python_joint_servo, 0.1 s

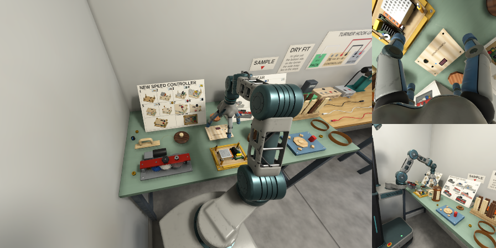R joints 77 -58 19 98 -1 64 -5, 468 -284 115, -1 1 -100, 97 -23 -1, 160, tips 0 -94 157, 93 0 157, 0 93 158, -94 0 157. Torso joints 574. Base. Camera 15 133 697, 65 -26 -71, -37 -93 0
arm.servo_j([1.340, -1.017, 0.330, 1.703, -0.009, 1.116, -0.084])
arm.gripper.move(0.160)
arm.move_thumb(0.000, -0.094, 0.157)
arm.move_index(0.093, 0.000, 0.157)
arm.move_middle(0.000, 0.093, 0.158)
arm.move_ring(-0.094, 0.000, 0.157)
torso.move(0.574)
base.move(0.000, 0.000, 0.000)

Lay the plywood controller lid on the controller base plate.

arm.servo_j([1.308, -0.992, 0.404, 1.668, -0.007, 1.075, -0.117])
arm.move_index(0.094, 0.000, 0.157)
